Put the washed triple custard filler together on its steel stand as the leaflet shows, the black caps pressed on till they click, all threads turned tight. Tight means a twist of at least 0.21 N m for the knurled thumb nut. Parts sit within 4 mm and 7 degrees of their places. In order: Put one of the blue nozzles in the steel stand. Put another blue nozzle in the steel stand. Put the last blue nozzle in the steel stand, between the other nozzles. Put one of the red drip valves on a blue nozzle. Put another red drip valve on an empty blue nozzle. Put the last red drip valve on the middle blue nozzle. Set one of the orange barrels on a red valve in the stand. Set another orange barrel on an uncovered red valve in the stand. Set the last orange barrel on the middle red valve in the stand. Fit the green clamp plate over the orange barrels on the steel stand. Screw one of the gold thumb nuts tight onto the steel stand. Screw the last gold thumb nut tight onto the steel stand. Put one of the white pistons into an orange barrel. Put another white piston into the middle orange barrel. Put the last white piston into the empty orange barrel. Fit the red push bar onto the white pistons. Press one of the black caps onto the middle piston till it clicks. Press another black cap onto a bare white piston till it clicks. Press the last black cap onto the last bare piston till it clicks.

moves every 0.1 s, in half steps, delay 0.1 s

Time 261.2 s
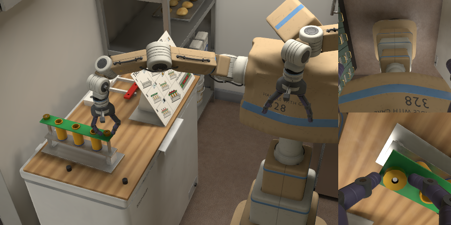C539 R424799594500600500400500493030t500476646i500522647e483720605 L587740539500600500407500536126t500575646i500426647e650681563

R506496501500550500500t500504500i500494499
R506498501500592500500t500504500i500498500
R506496501500618500500t500503499i500494498
R506496501500622502500t500508497i500485495
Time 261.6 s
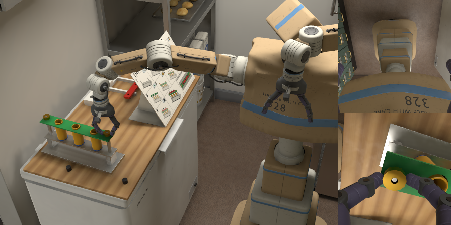C539 R424799594501600500407501538025t500479646i500521647e484717605 L587740539500600500407500536126t500575646i500426647e650681563

R504496501500622502500t500513494i500477490
R504496501500622500500t500514494i500477490
R504496501500624500500t500514494i500477490
R504496501502624500500
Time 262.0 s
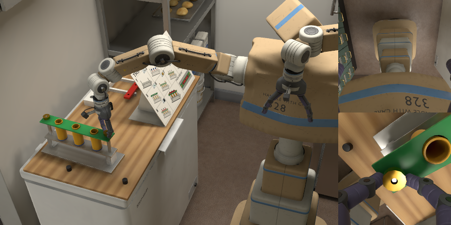C539 R425800594501600499471501596022t500480645i500519646e485713607 L587740539500600500407500536126t500575646i500426647e650681563

R503494503502624500500
R503494503500622500500
R503496503500624500500
R503496503502624500500
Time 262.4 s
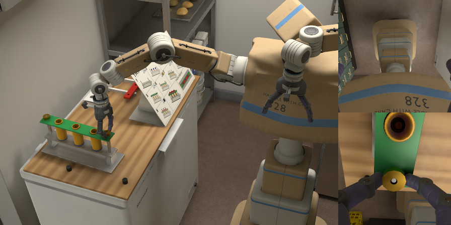C539 R425800594501600499555500583022t500480645i500518646e485712610 L587740538500600500407500536126t500575646i500426647e650681563

R503494503502624500500
R503494503502622500500
R503496505500624500500
R503496505500624500500
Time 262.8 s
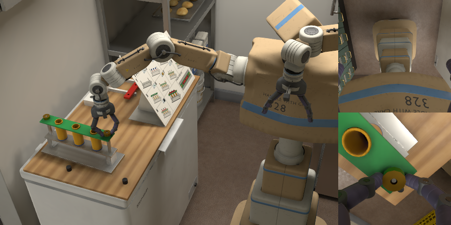C539 R425800594500600500600500509022t500480645i500518646e484713612 L587740538500600500407500536126t500575646i500426647e650681563

R505494505502622500500
R505496505502624500500
R505496505500622500500
R505494505500622498500
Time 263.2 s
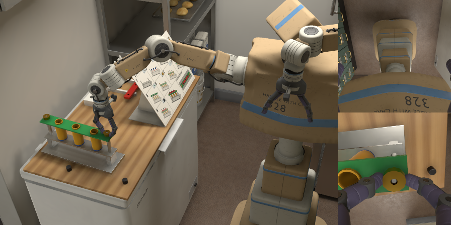C539 R424800594500600500570500429022t500480645i500518646e483716613 L587740538500600500407500536126t500575646i500426647e650681563

R505496505500626498500
R505496505500624500500
R507494506500624500500
R507496506500624498500
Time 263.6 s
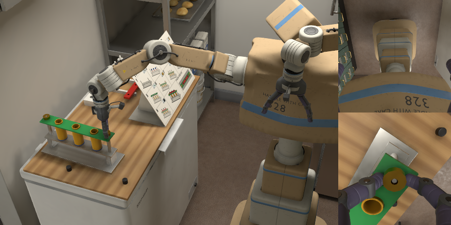C539 R424800594500600499488499401022t500480645i500519646e481720613 L587740538500600500407500536126t500575646i500426647e650681563

R505496503500622498500
R505496503502616500500
R507496504502572500500
R507496504500530500500
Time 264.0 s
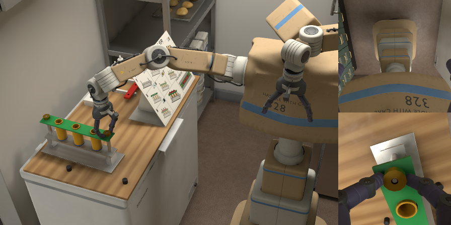C539 R424800594500600500419500442022t500480645i500519646e480724610 L587740539500600500407500536126t500575646i500426647e650681563

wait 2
Rt500510497i500482494
Rt500503499i500494498
Rt500499500i500501500
R505496503500488500500t500497500i500503500
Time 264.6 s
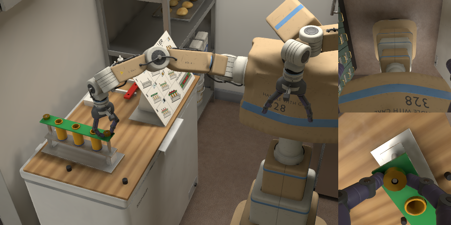C539 R424800594500600500415500447024t500480645i500520647e480724610 L587740539500600500407500536126t500575646i500426647e650681563

R505496503500452500500t500495500i500504500
R506496501500412500500t500494500i500505499
R506496501500390502500t500496501
R506496501500384502500i500503500
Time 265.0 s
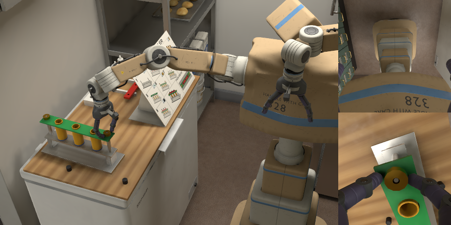C539 R425800595501600500445500417034t500474645i500525646e481722612 L587740539500600500407500536126t500575646i500426647e650681563

R504496501500386500500t500499501
R504496501500384500500
R504496501500388500500
R504496501500386502500
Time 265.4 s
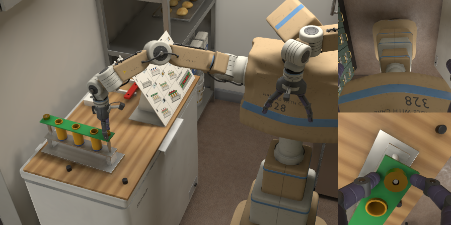C539 R425800595501600500524500403038t500473646i500527647e482718612 L587740538500600500407500536126t500575646i500426647e650681563

R503496503500386502500
R503496503498386502500
R504496501500384500500
R504496501500388500500
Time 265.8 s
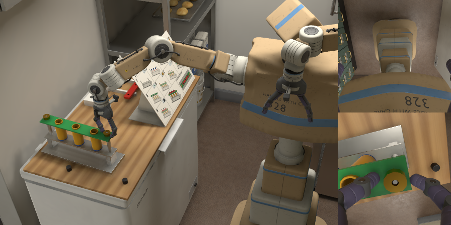C539 R425800595500600500588499452038t500473646i500527647e484714612 L587740539500600500407500536126t500575646i500426647e650681563

R504496501500386502500
R505496503498388502500
R503496503500388502500
R503496503500386500500
